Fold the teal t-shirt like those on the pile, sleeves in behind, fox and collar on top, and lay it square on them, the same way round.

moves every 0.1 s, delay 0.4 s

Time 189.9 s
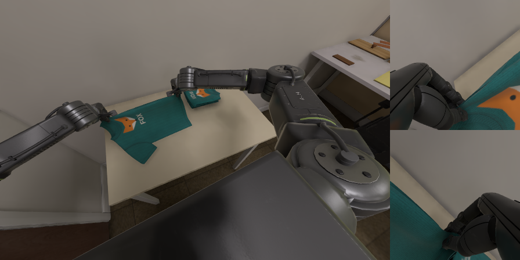C557 R478617380492599514453484587000t513531605i519543606m504542607r490538602l477540592e566567336 L406617342493599514547516413002t512471604i518457606m504457606r489461602l477460592e384567248

hold
hold
hold
hold
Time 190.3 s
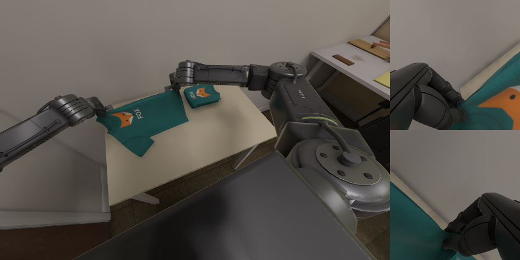C557 R477610382491598518455480587000t513531605i519543606m504542607r490538602l477540592e566566337 L404610344491598518546520413002t512471604i518457606m504457606r489461602l477460592e384565248

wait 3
R500493501 L498493502501500500500
R498487503501501501500 L497487505502501501500
R496479506502501501500 L495479509
R495474508503501501500 L494474511503501501500
R494470510503501501500 L492470513503501501500
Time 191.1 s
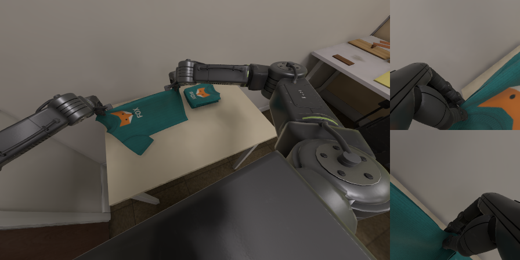C557 R476609382490598519454479586000t513532605i519543606m504542607r490538602l477540592e566566337 L404609344490598518546521413001t512471605i518456606m504457606r489461602l477460592e384564248

R493467512503501502500 L491468514504501502500
R492465513504501502500 L490465516504501502500
R492463514504501502500e490484504 L490463518504501502500
R492463515505502502500 L489462519504502502500
